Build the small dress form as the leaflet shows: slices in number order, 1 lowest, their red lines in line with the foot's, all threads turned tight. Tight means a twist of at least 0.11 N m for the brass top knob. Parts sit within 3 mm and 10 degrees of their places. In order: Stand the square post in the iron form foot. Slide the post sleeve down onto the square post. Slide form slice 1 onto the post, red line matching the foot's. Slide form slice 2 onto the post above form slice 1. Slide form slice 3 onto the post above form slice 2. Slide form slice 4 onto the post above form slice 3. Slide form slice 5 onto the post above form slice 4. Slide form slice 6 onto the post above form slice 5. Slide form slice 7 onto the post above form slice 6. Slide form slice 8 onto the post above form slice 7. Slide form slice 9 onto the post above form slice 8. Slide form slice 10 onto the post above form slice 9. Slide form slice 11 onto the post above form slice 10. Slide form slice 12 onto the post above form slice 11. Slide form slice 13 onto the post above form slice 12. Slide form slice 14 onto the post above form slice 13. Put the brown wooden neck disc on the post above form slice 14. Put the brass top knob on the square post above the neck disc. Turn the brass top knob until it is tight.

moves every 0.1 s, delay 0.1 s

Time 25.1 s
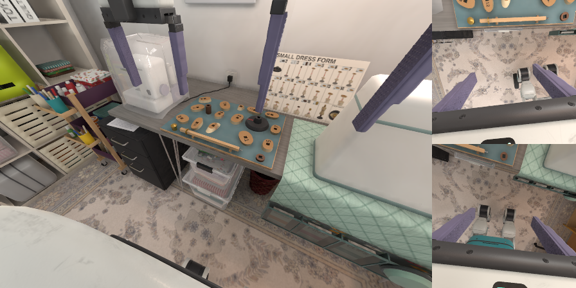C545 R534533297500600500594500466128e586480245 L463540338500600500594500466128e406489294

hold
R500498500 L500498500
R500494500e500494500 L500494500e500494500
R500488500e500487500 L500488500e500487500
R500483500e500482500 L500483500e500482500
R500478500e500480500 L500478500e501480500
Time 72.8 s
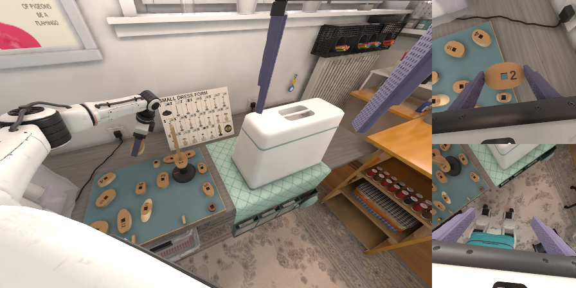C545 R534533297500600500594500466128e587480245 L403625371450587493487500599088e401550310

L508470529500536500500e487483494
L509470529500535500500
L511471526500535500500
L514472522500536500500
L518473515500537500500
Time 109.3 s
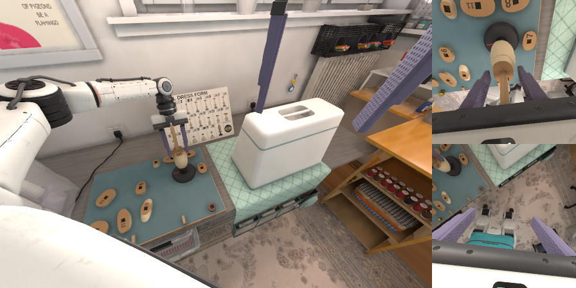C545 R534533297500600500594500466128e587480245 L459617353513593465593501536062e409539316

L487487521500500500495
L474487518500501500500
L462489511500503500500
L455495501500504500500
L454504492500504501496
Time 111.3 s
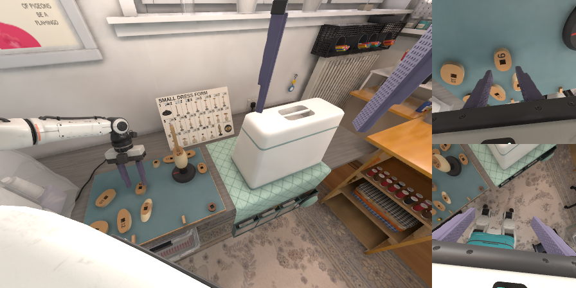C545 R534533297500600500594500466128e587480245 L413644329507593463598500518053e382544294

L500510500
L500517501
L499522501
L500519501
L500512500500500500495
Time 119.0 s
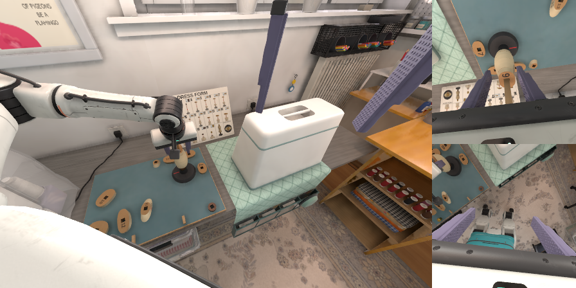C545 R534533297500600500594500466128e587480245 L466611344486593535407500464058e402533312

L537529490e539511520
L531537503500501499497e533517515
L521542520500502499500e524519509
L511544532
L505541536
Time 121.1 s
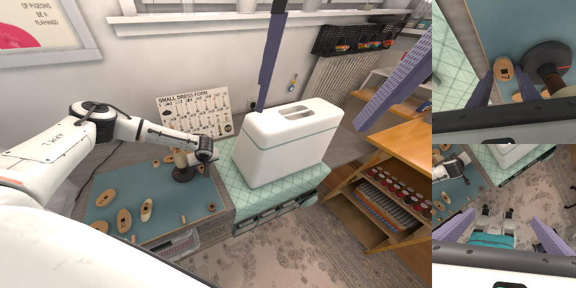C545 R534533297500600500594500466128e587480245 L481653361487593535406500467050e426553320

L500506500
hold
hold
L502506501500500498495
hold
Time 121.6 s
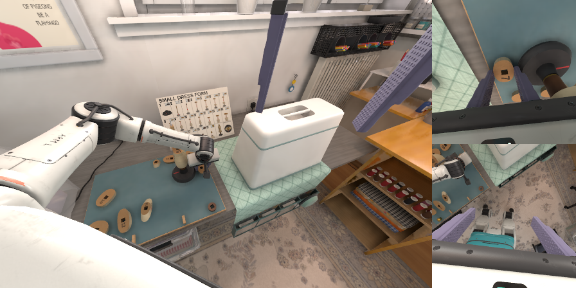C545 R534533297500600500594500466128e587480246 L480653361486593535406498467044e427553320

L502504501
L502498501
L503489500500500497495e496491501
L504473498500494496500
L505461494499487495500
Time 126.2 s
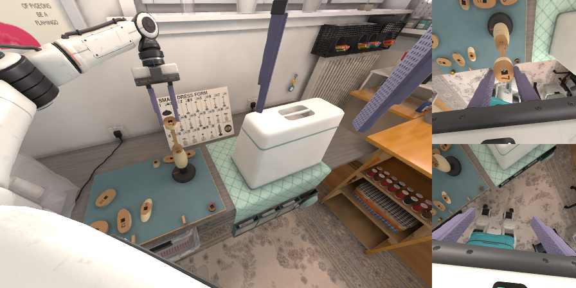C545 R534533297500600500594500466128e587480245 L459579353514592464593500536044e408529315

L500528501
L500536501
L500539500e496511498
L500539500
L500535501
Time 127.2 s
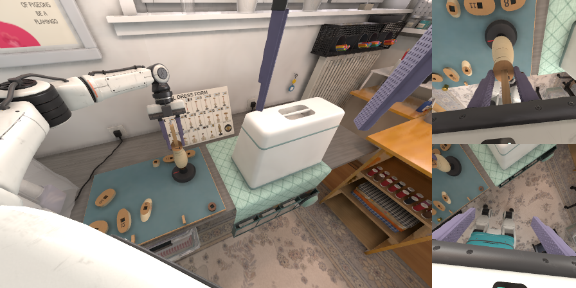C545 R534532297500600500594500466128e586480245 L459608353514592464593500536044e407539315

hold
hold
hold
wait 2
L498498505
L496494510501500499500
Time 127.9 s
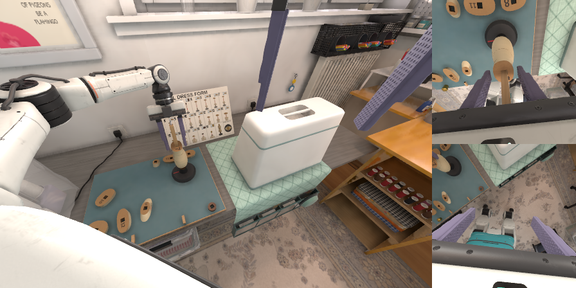C545 R534532297500600500594500466128e586480245 L459608353514592464593500536060e408539315

L494490518501501499500
L492489525502503498500
L497495529507509492500
L503505530513515486508
L505515526518520484500
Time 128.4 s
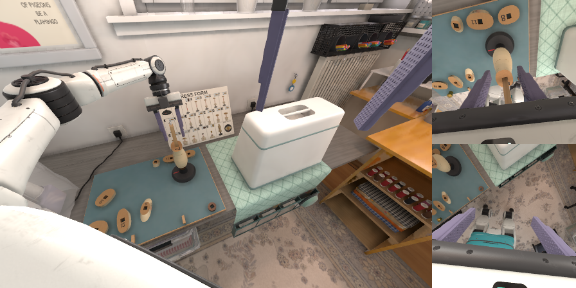C545 R534532297500600500594500466128e586480245 L456604365520593470596488526060e412539317

L505521522522522483500e476508489
L505526517524523484500e471512485
L505529512524523485500e471517482
L505530510525523486500e474518483
L505529510526522487495
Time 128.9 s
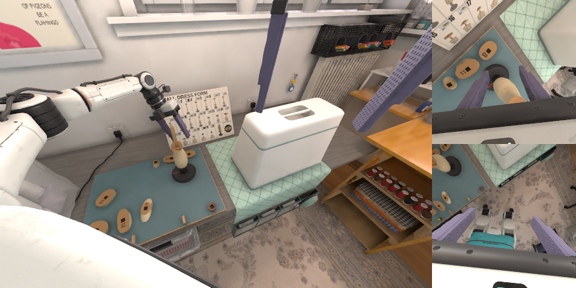C545 R534533297500600500594500466128e587480245 L459617375538592494590461479068e402545311

L504529510527521489500
L504528510529521491500
L504528510530521492500
L504527510529519493500
L503524509526516494500
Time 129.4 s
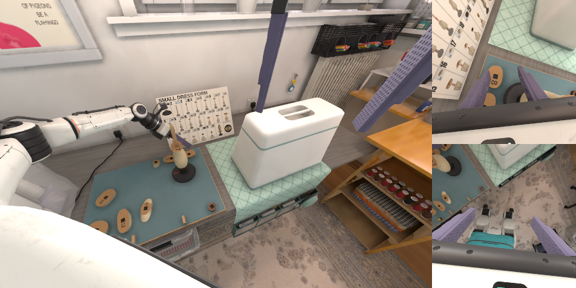C545 R534533297500600500594500466128e587480245 L461634381560577521559476423063e392559301

L503520507523514495500
L501514504517510497500
L501509502510506499500
L501504501505503500500
hold
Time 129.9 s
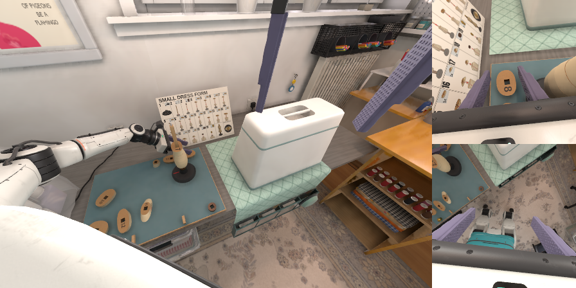C545 R534533297500600500594500466128e587480245 L462643384570565531541500409063e394568298

L500500500
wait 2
L500502500
L500506500
L501512500
L501516500
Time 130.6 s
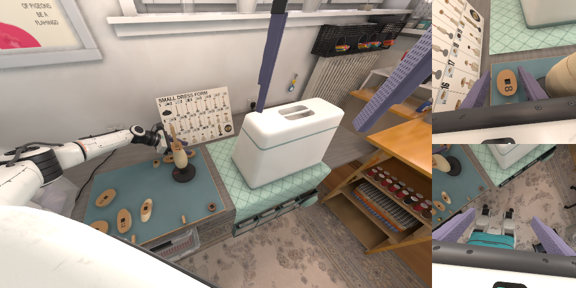C545 R534533297500600500594500466128e587480245 L462644384570565531541500409063e395570298

L500517500e509508503
L501517500e509507503
L501512500500500500500
L500508499500500500495
L499503500
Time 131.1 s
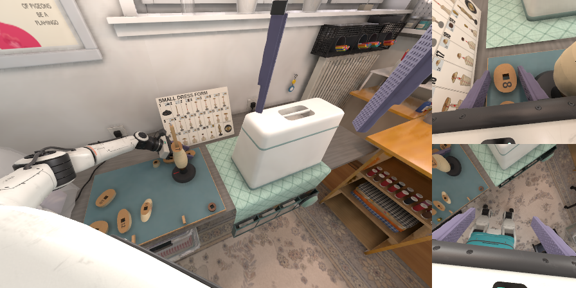C545 R534533297500600500594500466128e587480245 L463652384570564531540500409063e399574299

hold
hold
hold
L500500500500500500495
hold
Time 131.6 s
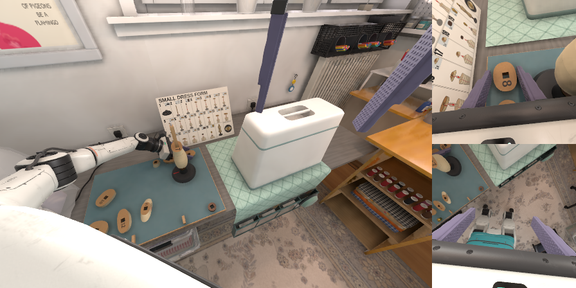C545 R534533297500600500594500466128e587480245 L463653384570564531541500409052e399574299

L500500500500500500495
hold
L500500500500500500495
hold
L500500500500500500495
L500499500
L500493500500500500504
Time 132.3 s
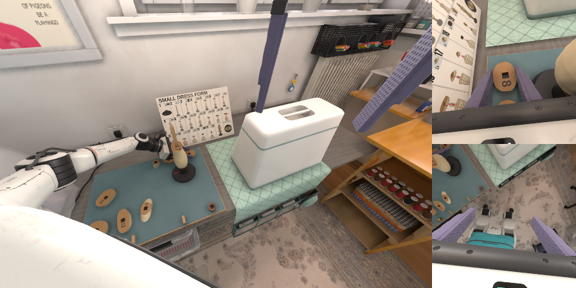C545 R534533297500600500594500466128e587480245 L463653384570564531541500409049e399574299

L499484500
L495472499499495501500
L491463497498490501500
L487465495498487501500
L486470495498485501500e475465489
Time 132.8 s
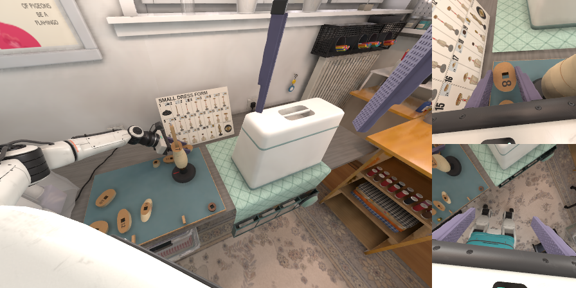C545 R534533297500600500594500466128e587480245 L459638383564567539553500415049e387562295

L486473495498484501500e480464491
L485475494498485501500
L486476493498485501500
L487476493497485501500
L486476494497485501500
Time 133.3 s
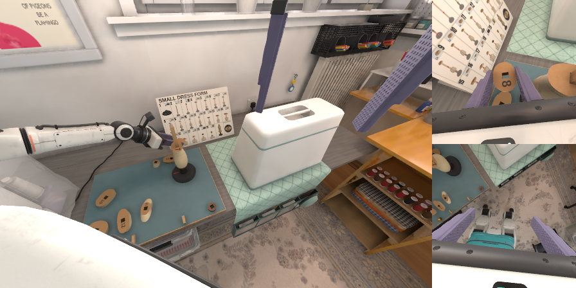C545 R534533297500600500594500466128e587480245 L452625380550569553573499432049e379548290

L485476495498485501500
L483469493498481502500
L480460489498475502500
L482453486499471502500
L489450484500470502500
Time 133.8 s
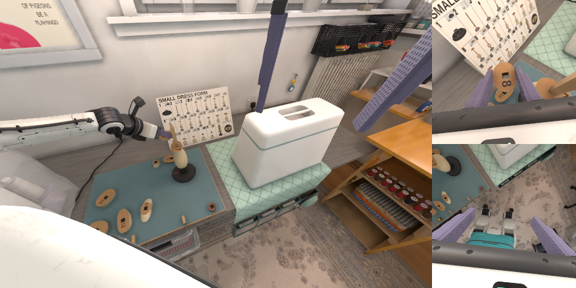C545 R534533297500600500594500466128e587480245 L442607375524573564594500465049e373541281

L499448482502469501500
L508448480505469500500
L512452480506471500500e530499544
L513458481505475500500e537493546
L511467484504481501500
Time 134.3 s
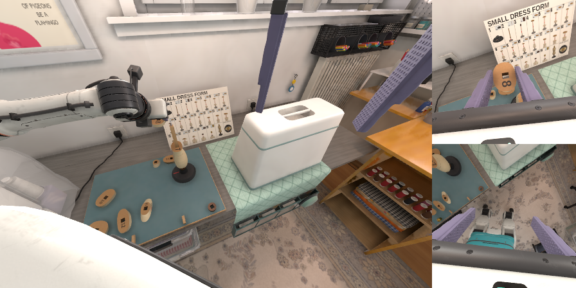C545 R534533297500600500594500466128e586480245 L445577363482566573597500524049e384539297

L508479489503487501500
L505489495501493500500
L502497498500497500500
hold
hold
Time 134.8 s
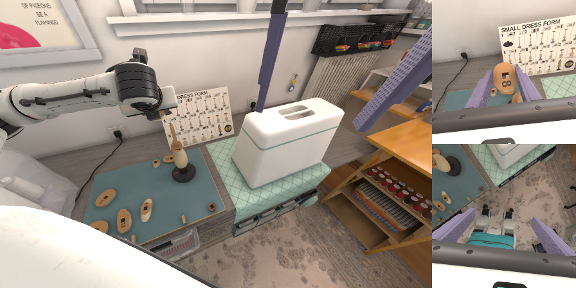C545 R534533297500600500594500466128e586480245 L447570360472564572593500537049e392538305

hold
L505501498
L512501495500501500500
L519502492500502500500
L523503490500503500500e518496513
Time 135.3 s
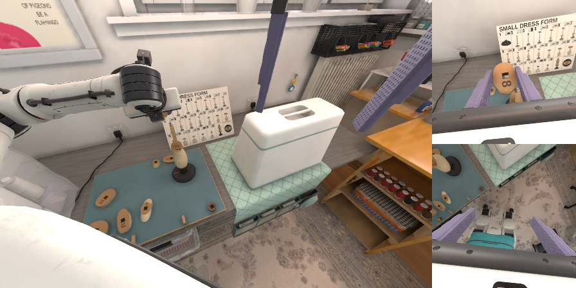C545 R534533297500600500594500466128e587480245 L452571358473564572594500535049e395539308

L518507492e513494510
L510510496500501500500e507498506
L504513498e502501502
L501513499
L500512500
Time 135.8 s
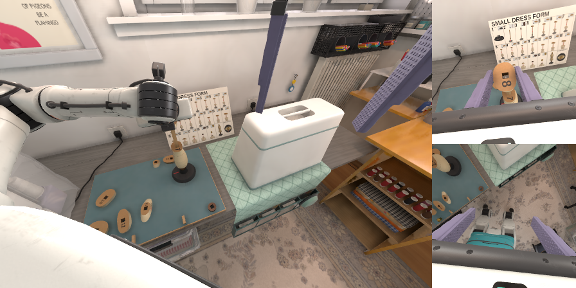C545 R534533297500600500594500466128e587480245 L457577356474564573594500533049e400538310

L500514500
L500522500
L500531500
L499537500
L500538500
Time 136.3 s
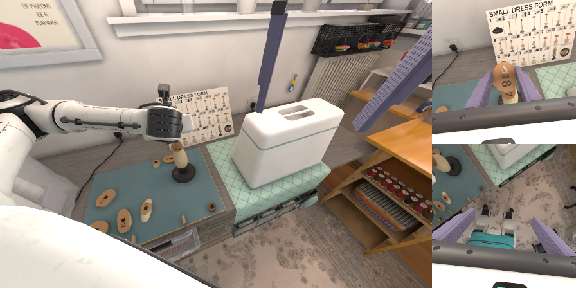C545 R534533297500600500594500466128e587480245 L457591356474564573594500534049e399545310

L500535500
L500531500e503508500
L501521500e502506500
L501510500500501500516e500505499
L500505499e501500500
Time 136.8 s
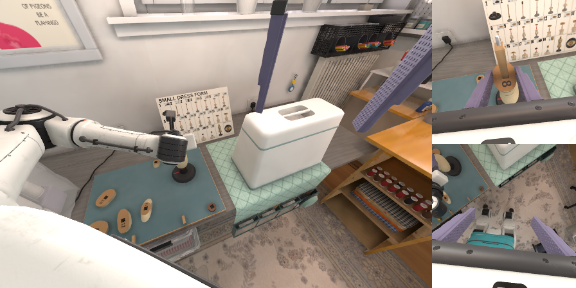C545 R534533297500600500594500466128e587480245 L457605356475564573594500533049e400550310

Le500499500
hold
hold
hold
hold
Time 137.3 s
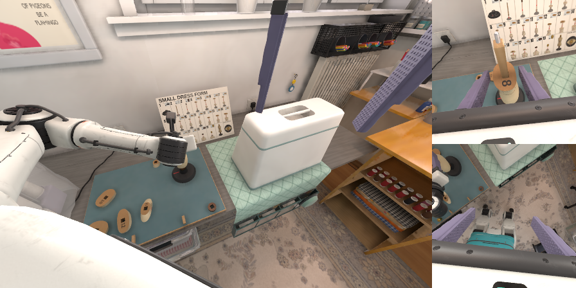C545 R534533297500600500594500466128e587480245 L457605356475564573594500533065e400550310

hold
hold
L501497495
L504494489
L511490482499502500500
L519487477498506500523
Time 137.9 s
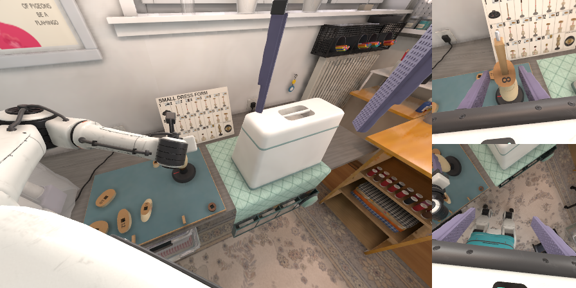C545 R534533297500600500594500466128e587480245 L460603351476564573595500531065e402550311

L535489480496515500500
L551492485494524501500e514493509
L561494489492531501500e513488508
L563497489491534501500e507489505
L550500487491535502500e494489499
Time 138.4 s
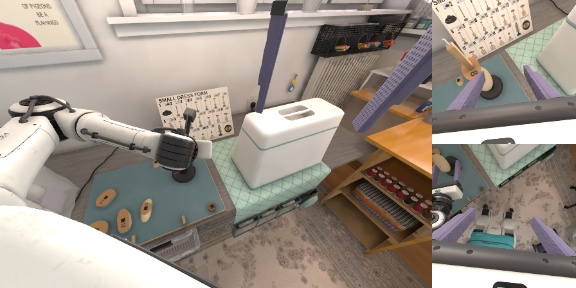C545 R534533297500600500594500466128e586480245 L487599342509573568599503485088e408546315

L531503484492536503500
L506508480492536504500
L484511477493536505500
L466514476494534507500
L455516476495532507500
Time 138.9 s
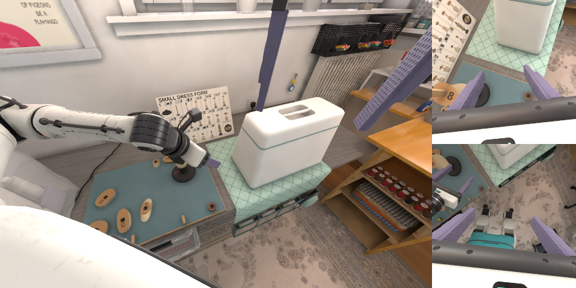C545 R534532297500600500594500466128e587480245 L487603331538584540567505426088e387541300

L452516476496530507500
L452516476496530507500
L452516476496530508500
L450517475497531508500
L447517474498533508500
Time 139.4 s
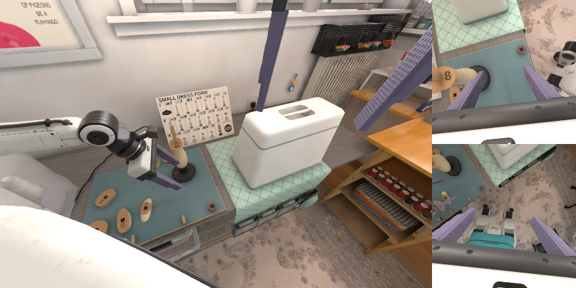C545 R534532297500600500594500466128e586480245 L460611317541591510514504401088e369538273

L443518473499534509500
L441519474501535509500
L440519474504536509500
L439518474505536509500e494495466
L439518476506536509500
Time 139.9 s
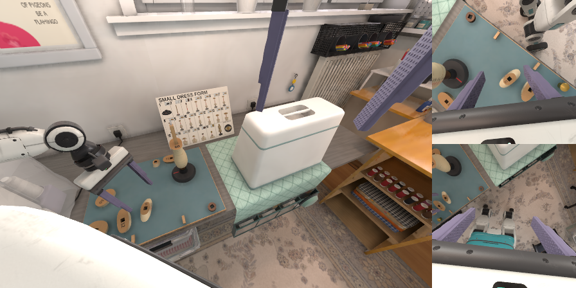C545 R534533297500600500594500466128e586480245 L428622302526596491450505414088e364535253

L439518477507536509500
L439518477506536509500
L441519478506536508500e502489466
L445522481507536507500e504491470
L454526484507534506500e504491480
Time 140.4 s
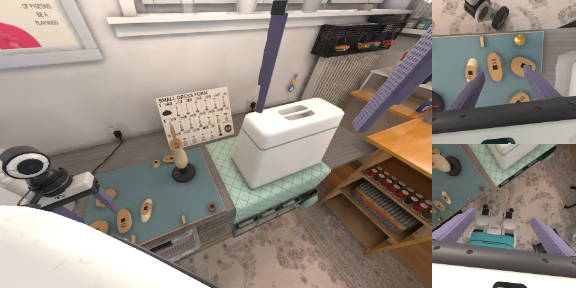C545 R534533297500600500594500466128e587480245 L396633290506600493406503466088e365529234

L473531491507530505500e501495494
L490532498506523503500e499502509
L498520500503513501500e499503509
hold
L500499500
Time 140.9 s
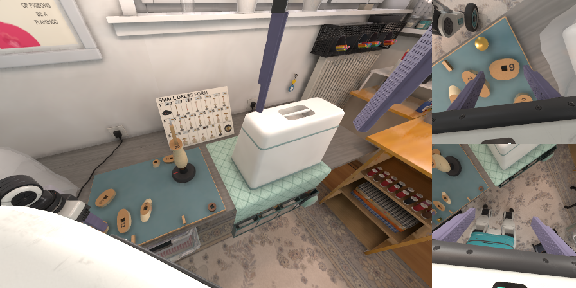C545 R534533297500600500594500466128e586480245 L388645287500600500400500501088e365529234

hold
hold
L500501501
L500503500
L500506500
L500511500
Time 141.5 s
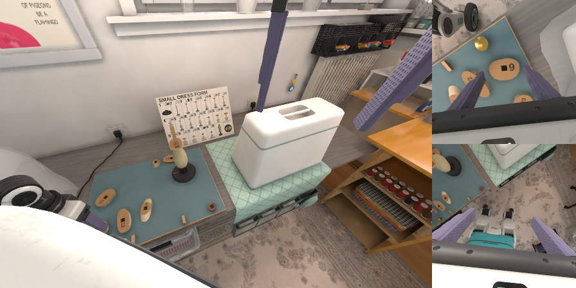C545 R534532297500600500594500466128e586480245 L388645288500600500400500501088e365529236

L500515500
L500517501
L499517500
L500512500e499501512
L500507500500500500495e500498512
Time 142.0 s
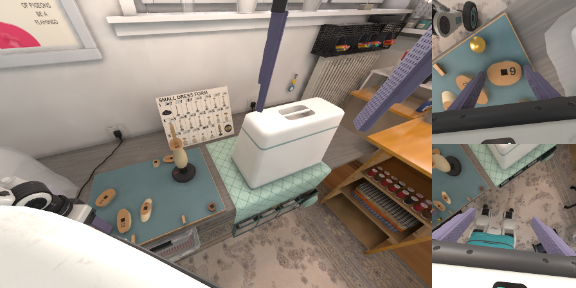C545 R534533297500600500594500466128e587480245 L388654288500600500400500501088e364531243

hold
hold
hold
L500500500
L500500500500500500495
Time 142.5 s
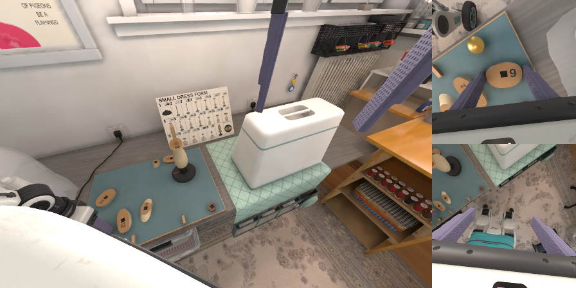C545 R534533297500600500594500466128e587480245 L388655288500600500400500501083e364531245

hold
L500500500500500500495
hold
hold
L500499500
L500492500500500500495
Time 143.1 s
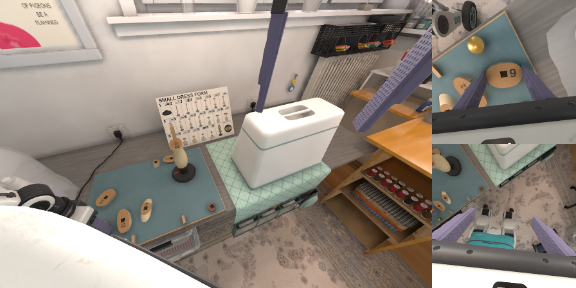C545 R534533297500600500594500466128e587480245 L388655288500600500400500501077e364531244

L501483501500499500500
L507472506500494500500
L514463513500486500500e501496485
L524459521500477500500e500504494
L531457529500470500500e498509507
